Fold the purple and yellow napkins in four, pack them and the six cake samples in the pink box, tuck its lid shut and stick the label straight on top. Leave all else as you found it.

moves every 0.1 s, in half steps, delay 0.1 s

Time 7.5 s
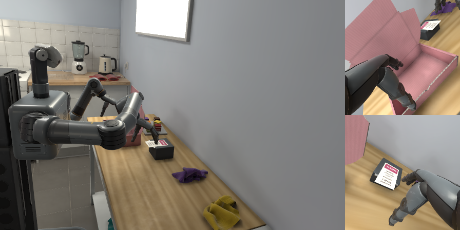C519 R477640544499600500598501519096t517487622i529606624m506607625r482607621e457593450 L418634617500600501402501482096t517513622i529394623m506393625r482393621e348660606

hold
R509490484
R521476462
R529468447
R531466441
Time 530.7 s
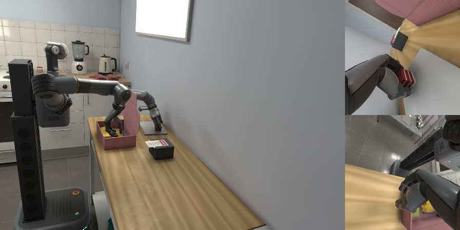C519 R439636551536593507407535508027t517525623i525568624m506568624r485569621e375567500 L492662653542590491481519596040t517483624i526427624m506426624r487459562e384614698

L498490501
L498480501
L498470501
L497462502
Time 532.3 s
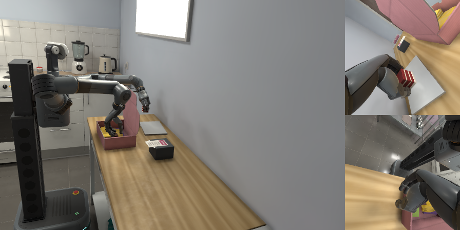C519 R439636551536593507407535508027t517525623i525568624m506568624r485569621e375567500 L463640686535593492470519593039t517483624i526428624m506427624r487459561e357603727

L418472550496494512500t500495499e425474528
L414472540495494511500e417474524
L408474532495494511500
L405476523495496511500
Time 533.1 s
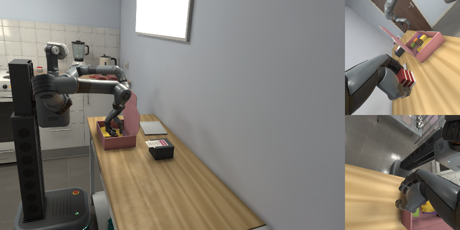C519 R439636551536593507407535508027t517525623i525568624m506568624r485569621e375567500 L422629697523597488460521589038t517482623i526428624m506427624r487459561e320591735

L426474439
L442474423
L465476411
L487480405e513492501
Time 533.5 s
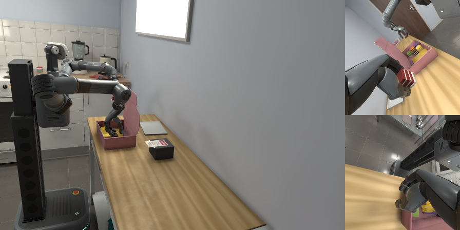C519 R439636551536593507407535508027t517525623i525568624m506568624r485569621e375567500 L407624682521597487459521589038t517482623i526428624m506427624r487459561e306582732

L508488401e544506512
L523492401e569518517
L527498400e582522515
L528502402
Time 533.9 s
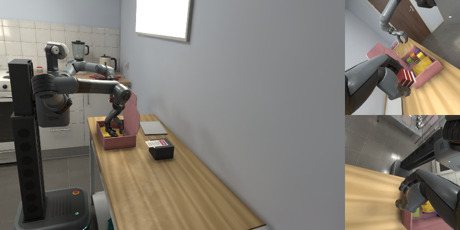C519 R439636551536593507407535508027t517525623i525568624m506568624r485569621e375567500 L410621661520597487459520589038t517482623i526428624m506427624r487459561e314583734

L527506403
L527510400
L531518402
L537526408499500496500
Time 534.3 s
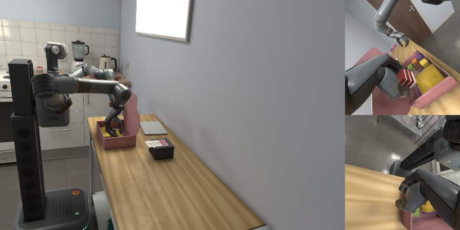C519 R439636551536593507407535508027t517525623i525568624m506568624r485569621e375567500 L416623639520597487459520589038t517482623i526428624m506427624r487459561e336588734

L546536417505498489500
L550544423508496483500
L552552434508494480500
L553556446509494482500
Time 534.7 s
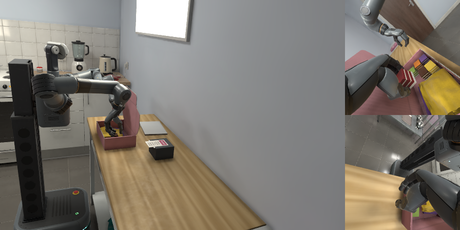C519 R439636551536593507407535508027t517525623i525568624m506568624r485569621e375567500 L426632622528596492459519589038t517482623i526428624m506427624r487459561e358593726

L548558461508496483500
L543558471506496484500e538548467
L537552480504496488500
L532546486503498491500
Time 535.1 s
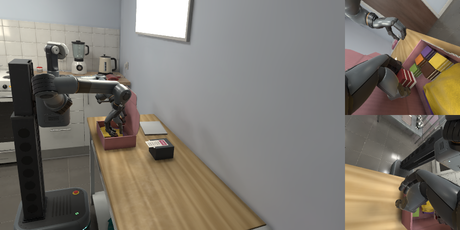C519 R439636551536593507407535508027t517525623i525568624m506568624r485569621e375567500 L436644613539592499458518589038t517482623i526428624m506427624r487459561e370603717

L525540491504498492500
L519530492503498493500
L511516495
L503506501501500497500
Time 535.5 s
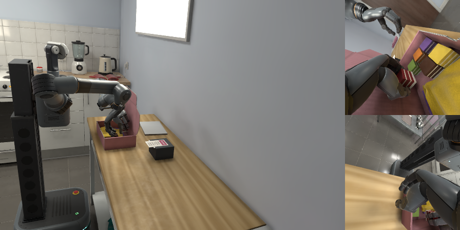C519 R439636551536593507407535508027t517525623i525568624m506568624r485569621e375567500 L441652611543590502458518589038t517482623i526428624m506427624r487459561e374610713

hold
hold
L504510499
L507520500
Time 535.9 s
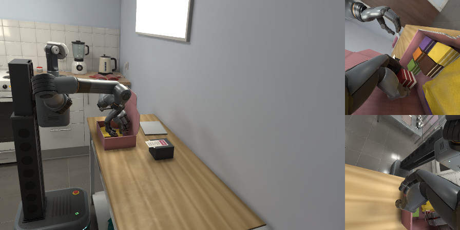C519 R439636551536593507407535508027t517525623i525568624m506568624r485569621e375567500 L441652611544590502459519589038t517482623i526428624m506427624r487459561e374611713

L508528502
L508530502
L507530500
L503528498
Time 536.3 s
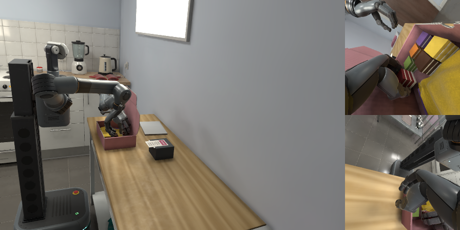C519 R439636551536593507407535508027t517525623i525568624m506568624r485569621e375567500 L443658611544590502459519589038t517482623i526428624m506427624r487459561e374615712

L500526500
L499520498
L499514498
L500508500
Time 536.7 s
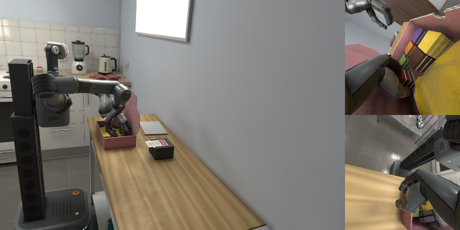C519 R439636551536593507407535508027t517525623i525568624m506568624r485569621e375567500 L443664611544590502459518589038t517482623i526428624m506427624r487459561e373619712

L500504500
hold
hold
Lt499497500m500503500
Lm500502500
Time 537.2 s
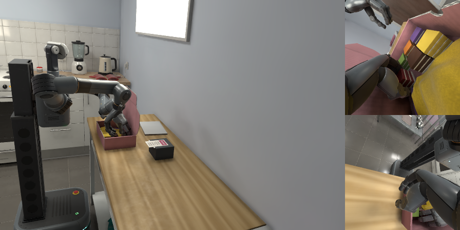C519 R439636551536593507407535508027t517525623i525568624m506568624r485569621e375567500 L443665611544590502459518589038t517482623i526428624m506427624r487459561e373620711

L499498503t500499500i500501500m500501500
L499498506t501500500i500499500m500499500
Lt501501500i500498500m500498500
L498500501t500502500i500497500m500498500
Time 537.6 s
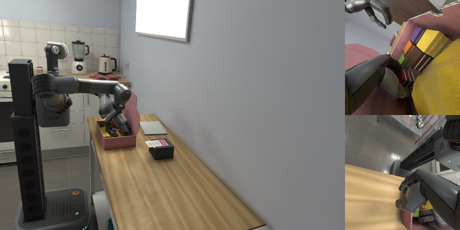C519 R439636551536593507407535508027t517525623i525568624m506568624r485569621e375567500 L443665612544590502459518589039t517483624i526428625m506427624r487459561e373620712

Lt500503500i500497500m500497500
Lt500504500i500496500m500496500
hold
Lt500501500i500496500m500497500r500500502
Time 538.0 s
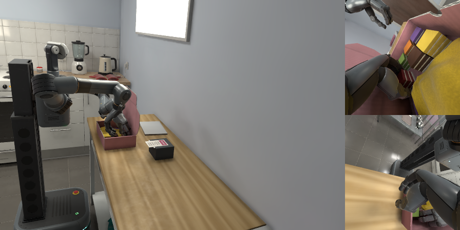C519 R439636551536593507407535508027t517525623i525568624m506568624r485569621e375567500 L443665612544590502459518589045t517485624i526424625m506424625r487459561e373620712

hold
hold
hold
L500494500
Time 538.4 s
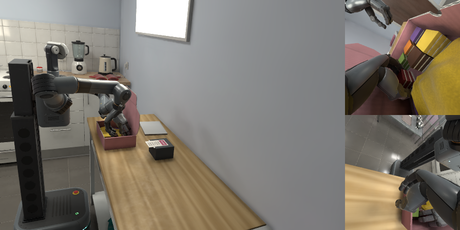C519 R439636551536593507407535508027t517525623i525568624m506568624r485569621e375567500 L443665612544590502459518589050t517487624i526421625m506421625r487459563e373620712

L500486500
L500478500r500501501
L500470500t500501500i500499500m500499500r500501502
L494464499r500501503
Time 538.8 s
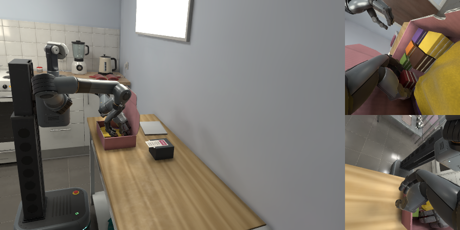C519 R439636551536593507407535508027t517525623i525568624m506568624r485569621e375567500 L443662612544590502459518589050t517487624i527421625m506421625r487459563e373618712

L488458501i500498500m500498500
L481452503t500501500r500500502e498460511
L473446503499500503500t500501500i500498500m500498500e496454512
L467446508495502511500
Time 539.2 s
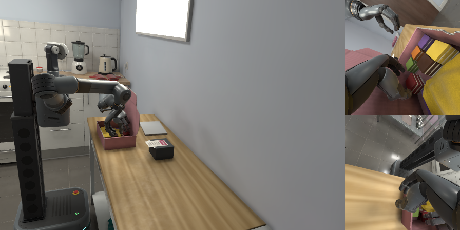C519 R439636551536593507407535508027t517525623i525568624m506568624r485569621e375567500 L441653612544590502458519589052t517487624i527419625m506419625r487460566e373611714

L461448514489506517500t500501500
L459450518484506520500t500501500m500499500
L460452519486506522500i500499500
L463458517487506521500t500501500
